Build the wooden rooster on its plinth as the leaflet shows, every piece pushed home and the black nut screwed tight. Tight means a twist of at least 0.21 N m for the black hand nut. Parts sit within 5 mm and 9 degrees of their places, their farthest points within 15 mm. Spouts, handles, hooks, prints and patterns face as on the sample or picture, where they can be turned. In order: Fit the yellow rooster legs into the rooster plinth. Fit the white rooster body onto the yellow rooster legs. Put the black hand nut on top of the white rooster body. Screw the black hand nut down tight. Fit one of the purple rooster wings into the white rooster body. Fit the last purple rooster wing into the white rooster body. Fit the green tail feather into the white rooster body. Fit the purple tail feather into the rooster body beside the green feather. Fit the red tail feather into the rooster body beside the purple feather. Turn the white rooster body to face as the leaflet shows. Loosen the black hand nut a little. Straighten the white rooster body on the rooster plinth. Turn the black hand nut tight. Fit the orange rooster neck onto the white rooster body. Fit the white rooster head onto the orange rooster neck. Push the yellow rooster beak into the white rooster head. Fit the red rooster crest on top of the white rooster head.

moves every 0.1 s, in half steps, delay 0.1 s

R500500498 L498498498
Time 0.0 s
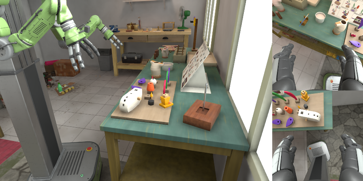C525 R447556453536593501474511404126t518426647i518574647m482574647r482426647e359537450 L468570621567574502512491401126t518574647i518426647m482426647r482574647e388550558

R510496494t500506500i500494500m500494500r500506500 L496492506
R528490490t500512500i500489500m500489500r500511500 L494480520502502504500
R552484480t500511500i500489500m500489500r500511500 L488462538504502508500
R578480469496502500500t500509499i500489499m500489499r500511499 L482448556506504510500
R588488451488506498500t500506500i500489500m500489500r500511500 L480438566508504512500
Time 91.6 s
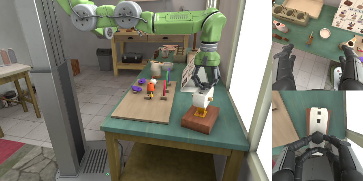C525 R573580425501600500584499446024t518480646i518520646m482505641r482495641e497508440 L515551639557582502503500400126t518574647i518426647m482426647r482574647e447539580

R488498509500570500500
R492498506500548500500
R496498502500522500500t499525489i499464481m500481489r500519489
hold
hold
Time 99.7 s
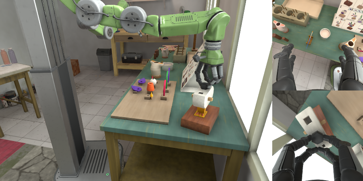C525 R579580431501600500455500589023t519480645i518519645m482505641r482495641e502513442 L515551639557582502503500400126t518574647i518426647m482426647r482574647e447539580

hold
R496498498500504500500i500461478r500524485
R498498496500522500500
R498498492500544500500
R497498488502566500500
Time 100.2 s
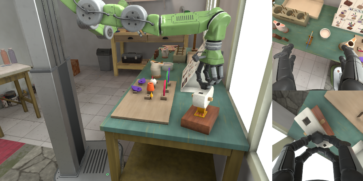C525 R579580430500600500465500594023t519480645i518519645m482505641r482495641e502512442 L515551639557582502503500400126t518574647i518426647m482426647r482574647e447539580

R497498486502582500500
R495498484500590500500m500477485
R493498486500588500500t500528487m500477486e500496494
R491498488500576500500e498500496
R491498490500560500500i500461479r500523486e498498496
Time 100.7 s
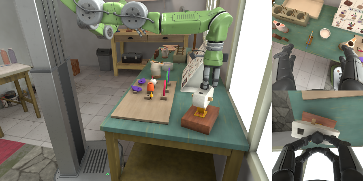C525 R579580427500600500536500593023t518480645i518520645m482505641r482495641e503509440 L515551639557582502503500400126t518574647i518426647m482426647r482574647e447539580

R494498494500534500500e500494498
hold
R496498500500502500500t500527487i500462479m500478486r500522486
Rt500526488i500463480m500479487r500522487
hold
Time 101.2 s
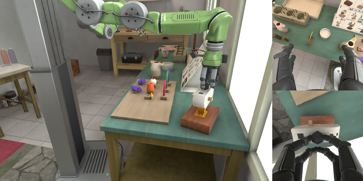C525 R579580426500600500555500583023t518480645i518520645m482505641r482495641e503509440 L515551639557582502503500400126t518574647i518426647m482426647r482574647e447539580

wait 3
R494498500
Rm500480488r500521488
hold
hold
R494498498500522500500t500525489i500464481
R490498497500546500500
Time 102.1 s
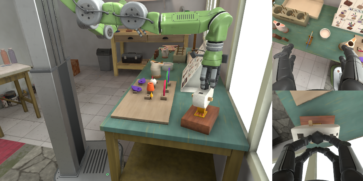C525 R579580426500600500555500583024t518480645i518520645m482505641r482495641e502509440 L515551639557582502503500400126t518574647i518426647m482426647r482574647e447539580

R488498495500568500500
R486500493500582500500r500520488
R484498493500590500500e490508497
R482498495500590500500i500465482m500481489e488514499
R484498499502578500500
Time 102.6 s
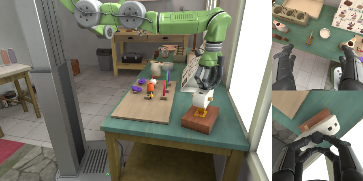C525 R577580425500600500593500537024t518480646i518520646m482505641r482495641e501509439 L515551639557582502503500400126t518574647i518426647m482426647r482574647e447539580

R486498501502560500500
R490498501500534500500
Rt501524490m500482490r500519489
R496498500500502500500
Rt500523490i500466483r500518489
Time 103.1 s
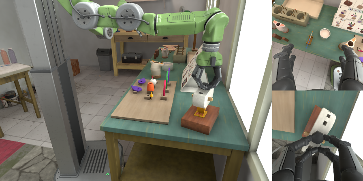C525 R575580424500600500600500494024t518481646i518520646m482505641r482495641e499510439 L515551639557582502503500400126t518574647i518426647m482426647r482574647e447539580

R496498502500502500500t500522490m500483490r500517490
R492498502500520500500t500522491i500468484m500484491r500516491
R488498503500542500500t500521491i500468485
R486498505500566500500m500485492
R484498507500582500500
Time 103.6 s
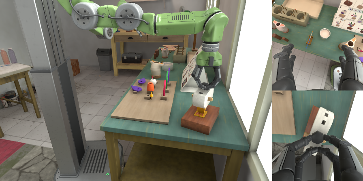C525 R574580424500600500598500478024t518481646i518520646m482505641r482495641e498510439 L515551639557582502503500400126t518574647i518426647m482426647r482574647e447539580

R484498509500590500500
R484498509500588500500
R488500509500576500500i500469485r500515492
R490498509500560500500
R492498504500534500500
